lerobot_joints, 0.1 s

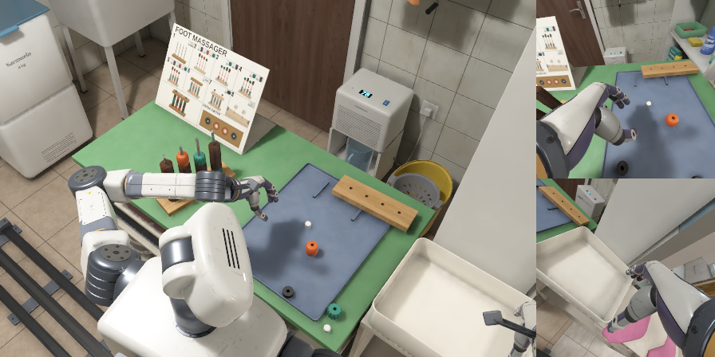R joints -33 69 76 117 86 -97 7, 354 -518 272, 0 0 -100, 100 0 0, 96, tips 15 -12 123, 21 106 124, 4 106 125, -13 107 122, -28 104 102. L joints 61 53 -63 133 44 -74 94, 489 101 144, 8 -48 -87, -99 -16 0, 50, tips 15 -14 124, 23 -79 125, 6 -79 125, -10 -40 66, -21 -39 59. Torso joints 673. Base. Camera -203 -269 1186, 57 31 -76, 48 -88 0
{"right_j1.pos": -32.9, "right_j2.pos": 69.4, "right_j3.pos": 75.5, "right_j4.pos": 116.7, "right_j5.pos": 85.7, "right_j6.pos": -97.1, "right_j7.pos": 6.7, "right_grip.pos": 100, "right_thumb_x.pos": 14.9, "right_thumb_y.pos": -12.0, "right_thumb_z.pos": 123.1, "right_index_x.pos": 21.1, "right_index_y.pos": 105.6, "right_index_z.pos": 124.2, "right_middle_x.pos": 3.9, "right_middle_y.pos": 106.3, "right_middle_z.pos": 125.3, "right_ring_x.pos": -12.6, "right_ring_y.pos": 106.7, "right_ring_z.pos": 121.6, "right_little_x.pos": -28.1, "right_little_y.pos": 104.4, "right_little_z.pos": 102.2, "left_j1.pos": 61.0, "left_j2.pos": 53.1, "left_j3.pos": -62.9, "left_j4.pos": 132.8, "left_j5.pos": 44.4, "left_j6.pos": -74.0, "left_j7.pos": 94.2, "left_grip.pos": 52, "left_thumb_x.pos": 14.8, "left_thumb_y.pos": -14.4, "left_thumb_z.pos": 124.2, "left_index_x.pos": 23.5, "left_index_y.pos": -79.1, "left_index_z.pos": 125.4, "left_middle_x.pos": 6.0, "left_middle_y.pos": -78.9, "left_middle_z.pos": 125.0, "left_ring_x.pos": -9.8, "left_ring_y.pos": -39.9, "left_ring_z.pos": 65.7, "left_little_x.pos": -21.3, "left_little_y.pos": -38.9, "left_little_z.pos": 59.4, "t1.pos": 672.9, "forward.pos": 0.0, "left.pos": 0.0, "turn_left.pos": 0.0}

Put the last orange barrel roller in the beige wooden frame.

{"right_j1.pos": -32.8, "right_j2.pos": 69.5, "right_j3.pos": 75.6, "right_j4.pos": 116.6, "right_j5.pos": 85.8, "right_j6.pos": -97.2, "right_j7.pos": 6.7, "right_grip.pos": 100, "right_thumb_x.pos": 14.9, "right_thumb_y.pos": -12.0, "right_thumb_z.pos": 123.1, "right_index_x.pos": 21.1, "right_index_y.pos": 105.6, "right_index_z.pos": 124.3, "right_middle_x.pos": 3.9, "right_middle_y.pos": 106.3, "right_middle_z.pos": 125.3, "right_ring_x.pos": -12.6, "right_ring_y.pos": 106.7, "right_ring_z.pos": 121.6, "right_little_x.pos": -28.1, "right_little_y.pos": 104.3, "right_little_z.pos": 102.2, "left_j1.pos": 60.6, "left_j2.pos": 41.3, "left_j3.pos": -68.0, "left_j4.pos": 130.1, "left_j5.pos": 34.1, "left_j6.pos": -81.4, "left_j7.pos": 102.9, "left_grip.pos": 52, "left_thumb_x.pos": 14.8, "left_thumb_y.pos": -14.5, "left_thumb_z.pos": 124.3, "left_index_x.pos": 23.5, "left_index_y.pos": -79.4, "left_index_z.pos": 125.4, "left_middle_x.pos": 6.0, "left_middle_y.pos": -78.9, "left_middle_z.pos": 125.1, "left_ring_x.pos": -9.9, "left_ring_y.pos": -39.8, "left_ring_z.pos": 65.8, "left_little_x.pos": -21.0, "left_little_y.pos": -38.9, "left_little_z.pos": 59.4, "t1.pos": 672.0, "forward.pos": 0.1, "left.pos": 0.1, "turn_left.pos": 0.0}
